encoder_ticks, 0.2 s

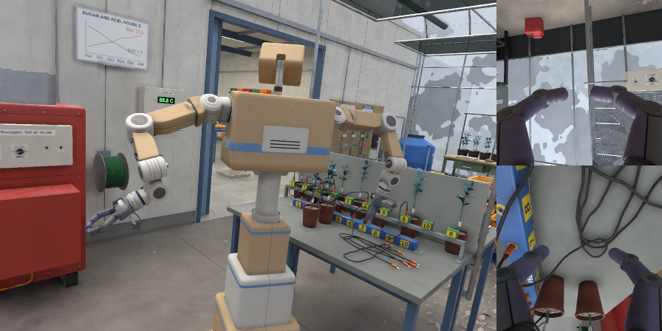R joints -39 96 -78 98 41 7 -33, 2 -555 118, 23 16 -96, -55 83 0, 76, tips 0 -46 146, 0 46 147. L joints -47 67 -100 88 69 -74 79, -277 680 212, -18 84 -51, -98 -21 0, 25, tips 0 21 130, 0 -20 131. Torso joints 679. Base. Camera -1285 517 625, 94 -30 -18, -29 -95 9
1599,3135,1160,3158,2513,2122,1673,76,0,-46,146,0,46,147,1511,2815,908,3054,2838,1210,2941,25,0,21,130,0,-20,131,679,0,0,2048

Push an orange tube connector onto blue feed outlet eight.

1604,3172,1209,3194,2372,2090,1503,75,0,-47,146,0,46,147,1511,2815,908,3054,2837,1210,2941,25,0,21,131,0,-21,131,679,0,0,2048
